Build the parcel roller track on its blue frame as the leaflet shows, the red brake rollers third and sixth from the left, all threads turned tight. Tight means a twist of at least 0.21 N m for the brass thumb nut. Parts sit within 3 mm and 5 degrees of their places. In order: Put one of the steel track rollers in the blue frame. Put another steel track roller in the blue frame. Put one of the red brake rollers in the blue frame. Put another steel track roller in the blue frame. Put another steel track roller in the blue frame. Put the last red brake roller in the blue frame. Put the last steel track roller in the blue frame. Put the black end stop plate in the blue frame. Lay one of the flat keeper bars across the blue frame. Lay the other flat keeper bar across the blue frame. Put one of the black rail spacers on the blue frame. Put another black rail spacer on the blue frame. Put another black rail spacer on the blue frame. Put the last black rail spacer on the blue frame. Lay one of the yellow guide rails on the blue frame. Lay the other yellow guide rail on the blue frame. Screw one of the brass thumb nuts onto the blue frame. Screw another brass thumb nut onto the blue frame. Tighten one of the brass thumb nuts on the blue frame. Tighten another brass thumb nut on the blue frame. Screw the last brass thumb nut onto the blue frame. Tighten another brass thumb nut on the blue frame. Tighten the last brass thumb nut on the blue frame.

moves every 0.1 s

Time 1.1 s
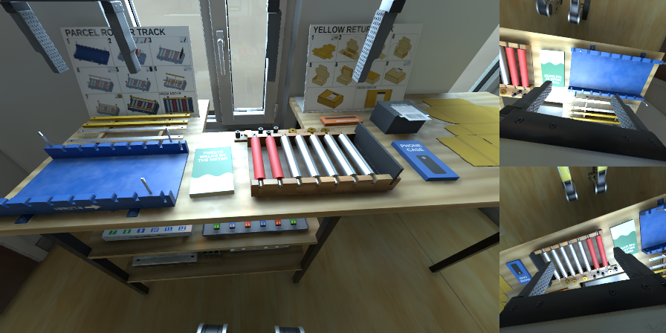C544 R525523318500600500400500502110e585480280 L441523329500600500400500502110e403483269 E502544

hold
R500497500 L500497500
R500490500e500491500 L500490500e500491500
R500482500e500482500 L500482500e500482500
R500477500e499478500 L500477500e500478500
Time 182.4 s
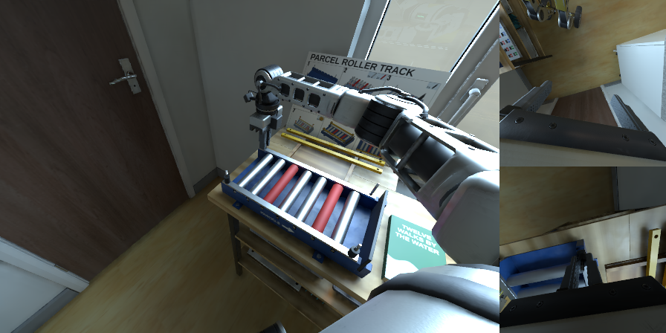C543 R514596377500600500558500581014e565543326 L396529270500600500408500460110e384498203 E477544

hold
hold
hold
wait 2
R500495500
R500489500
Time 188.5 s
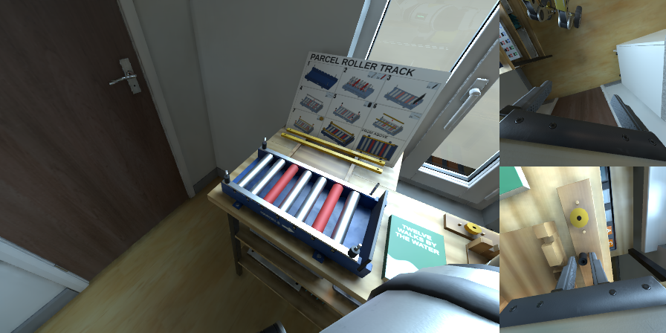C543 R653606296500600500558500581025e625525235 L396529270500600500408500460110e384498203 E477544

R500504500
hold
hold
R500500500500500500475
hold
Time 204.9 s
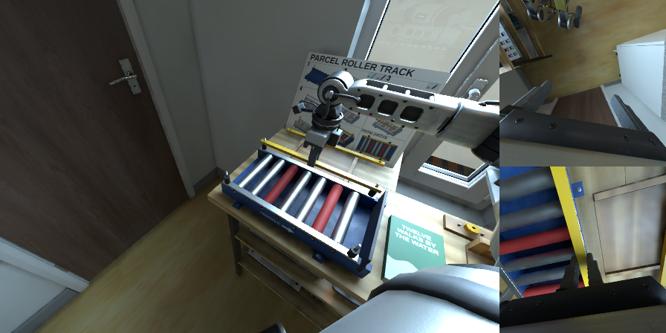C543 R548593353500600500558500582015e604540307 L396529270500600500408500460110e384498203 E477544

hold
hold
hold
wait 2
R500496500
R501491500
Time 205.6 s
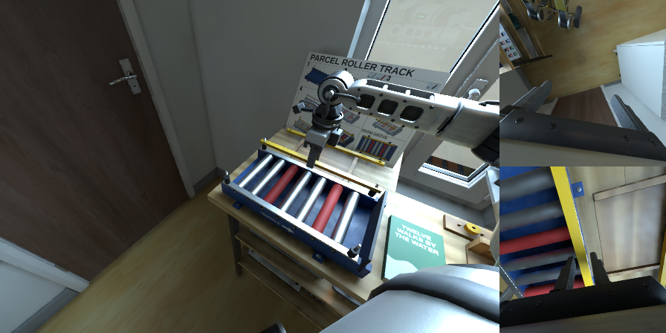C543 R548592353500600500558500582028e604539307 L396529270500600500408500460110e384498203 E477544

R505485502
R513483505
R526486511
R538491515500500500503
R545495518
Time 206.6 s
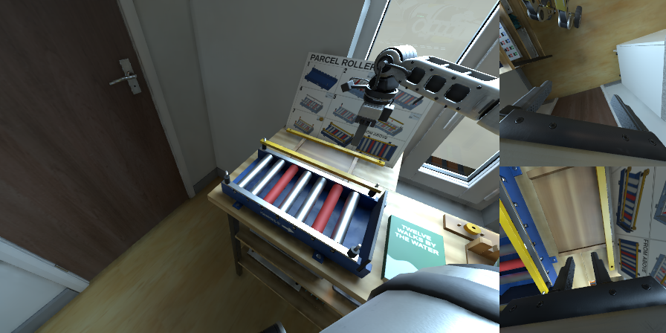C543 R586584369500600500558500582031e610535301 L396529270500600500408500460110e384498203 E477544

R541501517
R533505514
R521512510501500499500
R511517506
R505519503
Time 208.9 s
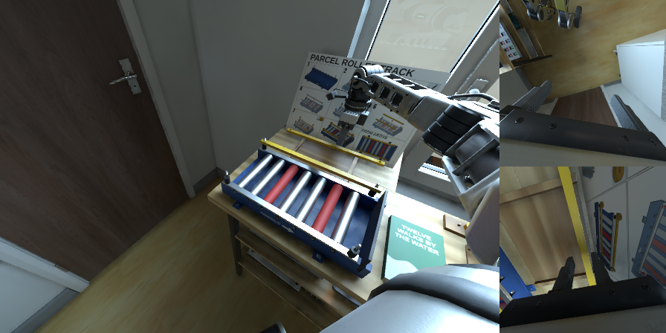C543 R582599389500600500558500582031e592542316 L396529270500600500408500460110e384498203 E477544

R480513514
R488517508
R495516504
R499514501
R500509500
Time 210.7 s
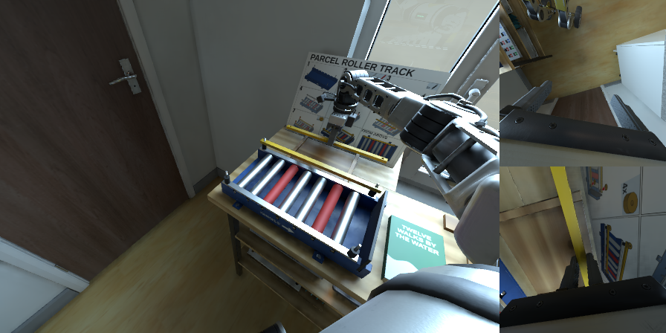C543 R577601392500600500558500582015e584543320 L396529270500600500408500460110e384498202 E477544

R498457497
R495454495
R491460488e515484493
R486469481
R480482472
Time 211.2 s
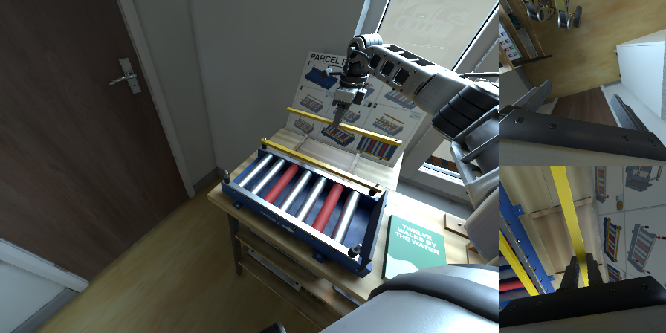C543 R572580385500600501558499582015e592535317 L396529270500600500408500460110e384498203 E477544

R473492465
R470498460
R469499458
R469500458499499501500
R469500458
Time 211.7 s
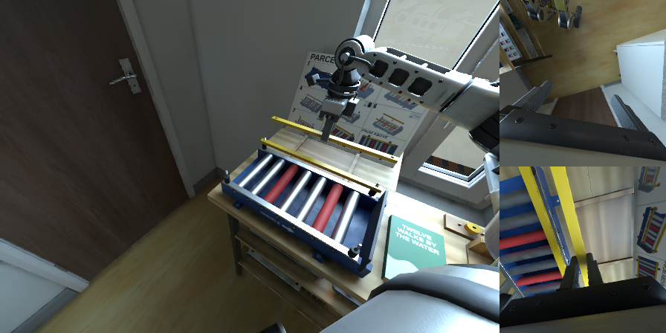C543 R556579363500600500557500582015e602536309 L396529270500600500408500460110e384498203 E477544

R469500459
R469501459
R468501458
R468500458500499500500
R469500459
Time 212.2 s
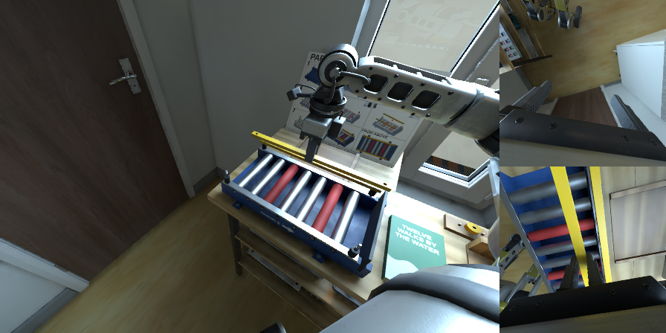C543 R540579340500600501557499582015e604536308 L396529270500600500408500460110e384498203 E477544

R469500459
R468500458e486501512
R469501459
R473503464
R477506470499499500500
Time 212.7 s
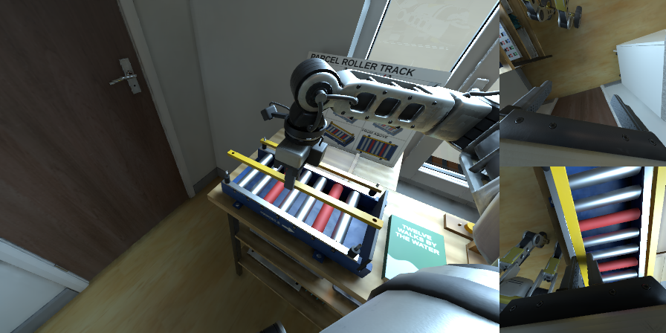C543 R524580319500600501557499582015e596538314 L396529270500600500408500460110e384498203 E477544

R484509479
R490511487
R495509494
R499506498
hold
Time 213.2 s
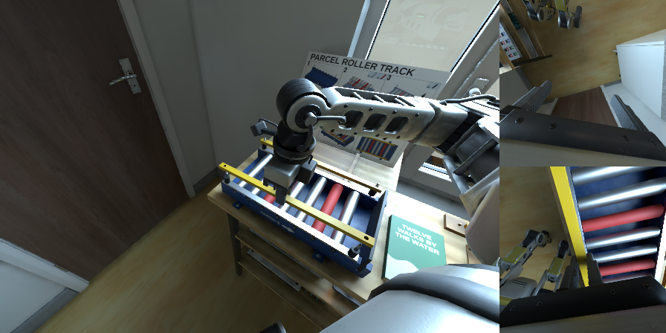C543 R521584313500600500556500583015e592541317 L396529270500600500408500460110e384498203 E477544

R500501500
R499500500
hold
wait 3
R500500500500501500500
R500501500500502500500
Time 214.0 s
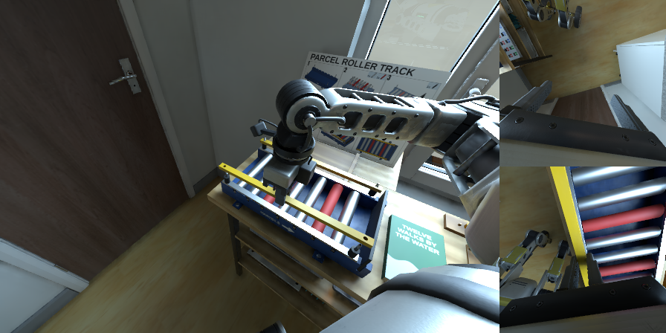C543 R520585313500600500556500583015e591541317 L396529270500600500408500460110e384498203 E477544

R500502500500502500500
R500504500
R500505500
R500506500
R501508500
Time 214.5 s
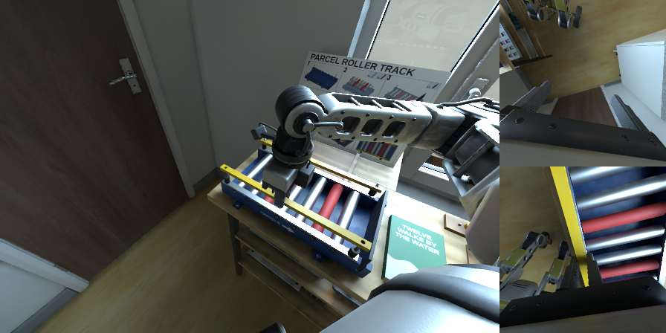C543 R520587313500600500558500582015e592542316 L396529270500600500408500460110e384498203 E477544

R501509500
R500508500
R500507500
R500504500
R500502500
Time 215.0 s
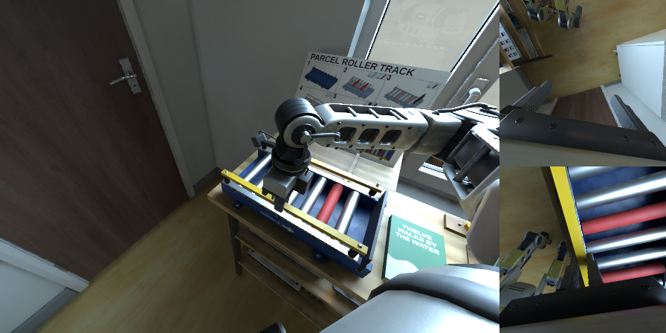C543 R521591313500600500558500582015e592544316 L396529270500600500408500460110e384498203 E477544

hold
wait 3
R500500500
R500501500
hold
R500501500
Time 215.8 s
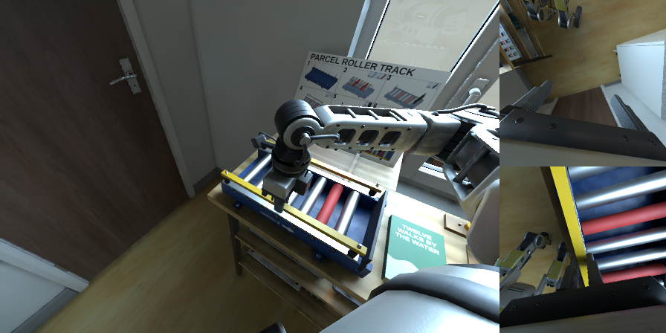C543 R520592313500600500558500582015e592544316 L396529270500600500408500460110e384498203 E477544

R500501500
hold
R500501500500500500513
hold
hold
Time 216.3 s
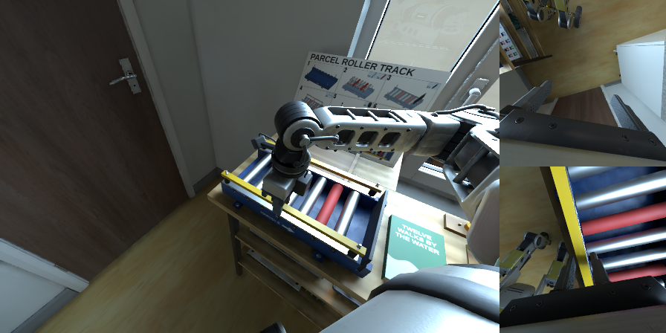C543 R520593313500600500558500582028e592544316 L396529270500600500408500460110e384498203 E477544

hold
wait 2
R500495500
R501490500
R505486502
R512483505
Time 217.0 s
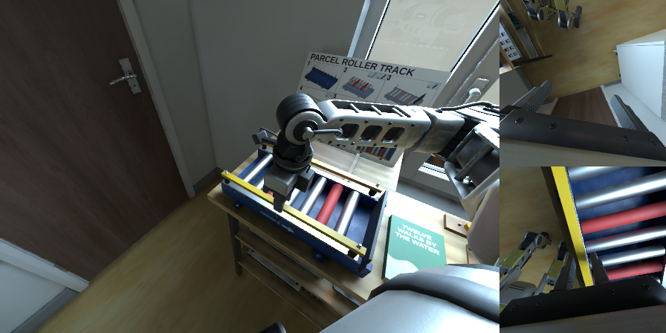C543 R521589314500600500558500582028e593543315 L396529270500600500408500460110e384498203 E477544

R523486509
R534490514
R542494517
R546496519
R548496518
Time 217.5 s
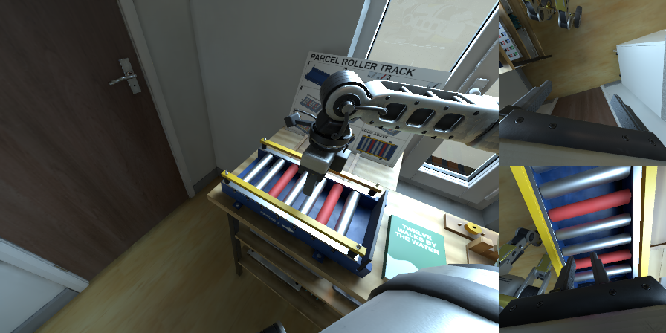C543 R540584322500600500558500582028e609536302 L396529270500600500408500460110e384498203 E477544

R548496516500500500500
R548497511
R548498504500500500503
R549499495
R549500489
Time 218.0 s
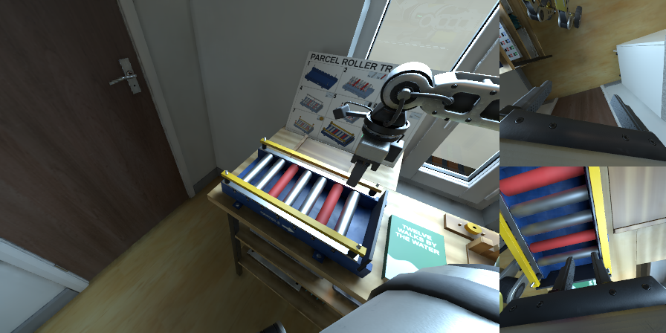C543 R567582326500600500558500582031e623526280 L396529270500600500408500460110e384498203 E477544

R549500487e511484453
R549500487500500500503e508488453
R550500487
R550500486
R549500486
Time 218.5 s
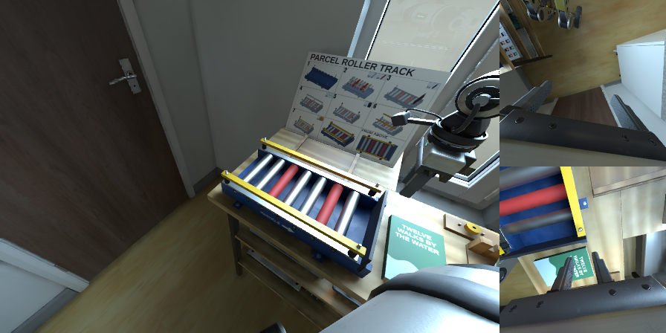C543 R595582319499600500558500581034e627519255 L396529270500600500408500460110e384498203 E477544

R549500487500500499504
R549500487e497497473
R549500486e497500477
R549500486e497500481
R549500487500500500503e497500486
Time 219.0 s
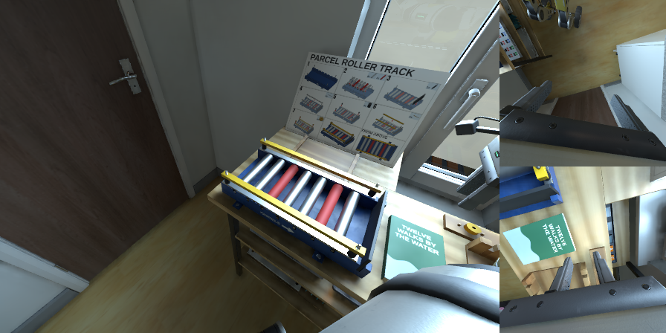C543 R622583312500600500558500582038e625517240 L396529270500600500408500460110e384498203 E477544

R546502488e498501491
R540504489e499502494
R529509493
R517514496
R509518499
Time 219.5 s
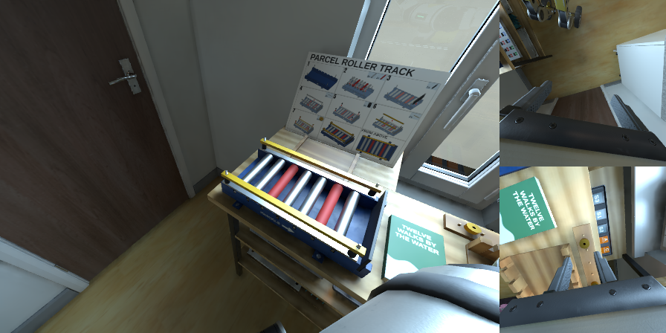C543 R640586307499600500558500582041e625518238 L396529270500600500408500460110e384498203 E477544

R505520499
R503519500
R502516500
R501511500
R501506500
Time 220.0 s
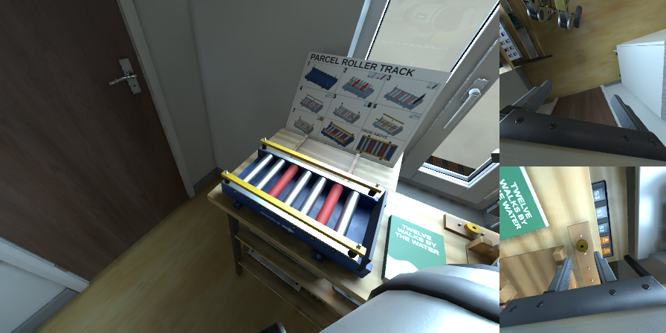C543 R642596307500600500558500582041e625520240 L396529270500600500408500460110e384498203 E477544

R501503500
R500502500
hold
hold
hold
R499502501
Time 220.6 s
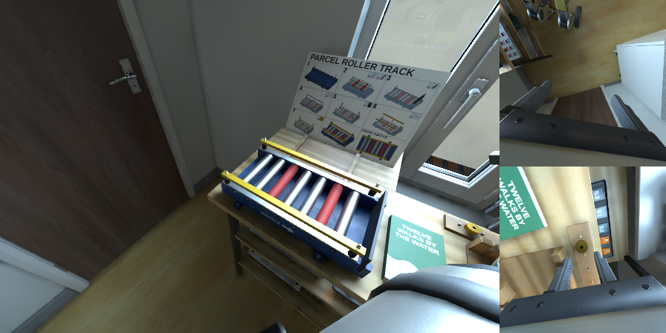C543 R642597307500600500558500581041e625520240 L396529270500600500408500460110e384498203 E477544

R498505502500500500496
R497510502
R496514503500500500497e502507505
R496516503
R497516502
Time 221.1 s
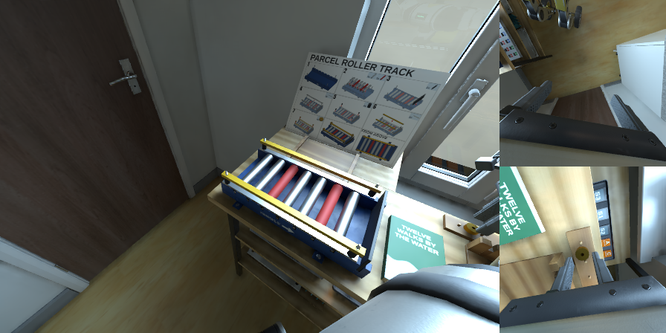C543 R641603308500600500558500581035e626522242 L396529270500600500408500460110e384498203 E477544

R498513501
R499510500
R500507500
R500504500
hold
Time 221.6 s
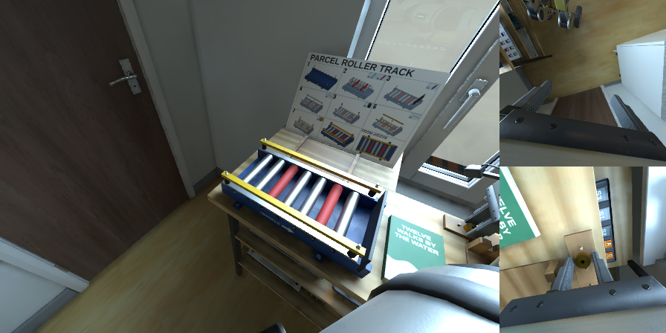C543 R640608309500600500558500581035e627523244 L396530270500600500408500460110e384498203 E477544

hold
R500500500500500500465
hold
hold
hold
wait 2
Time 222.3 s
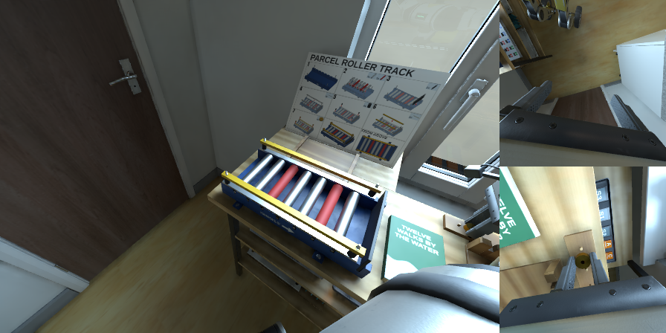C543 R640608309500600500558500581027e627523244 L396530270500600500408500460110e384498203 E477544

R500495500
R499487500
R498474500
R497463501e497492489
R495455501e497493490
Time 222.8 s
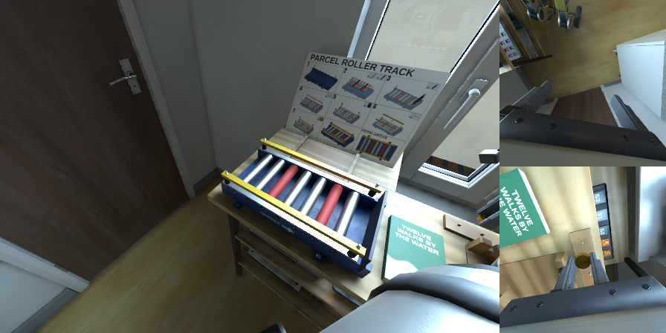C543 R639595309500600500558500581027e626520241 L396529270500600500408500460110e384498203 E477544

R491454502500497500500e497492492
R481462504500490500500e498493496
R470474506499483500500
R459487509499476500500
R451497510500470500500
